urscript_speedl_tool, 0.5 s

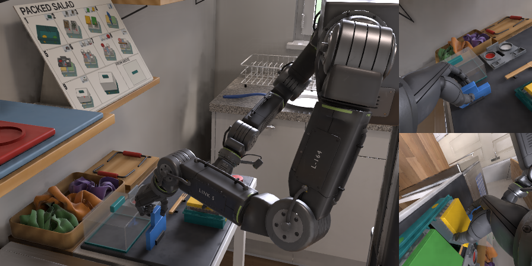R 28 609 1042, -43 89 14, -32 -1 -95, 33, tips 13 8 105, 13 70 105, 6 37 53, -9 35 48, -18 34 44. L -106 588 947, 15 95 27, 94 -6 -33, 21, tips 13 -22 104, 20 -56 105, 5 -57 105, -8 -34 55, -18 -33 50. Base. Camera 684, 0 37 93, 100 -1 0

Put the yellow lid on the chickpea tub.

speedl(in_tool([0.008, 0.000, 0.014, 0.00, 0.00, 0.00]), a=5) # right
rq_move(197) # right
set_thumb([0.000, 0.000, 0.000]) # right
set_index([0.000, 0.000, 0.000]) # right
set_middle([0.000, 0.000, 0.000]) # right
set_ring([0.000, 0.000, 0.000]) # right
set_little([0.000, 0.000, 0.000]) # right
speedl(in_tool([0.001, 0.000, 0.000, 0.00, 0.00, 0.00]), a=5) # left
rq_move(188) # left
set_thumb([0.000, 0.000, 0.000]) # left
set_index([0.000, 0.000, 0.000]) # left
set_middle([0.000, 0.000, 0.000]) # left
set_ring([0.000, 0.000, 0.000]) # left
set_little([0.000, 0.000, 0.000]) # left
set_base([0.000, 0.000, 0.000])
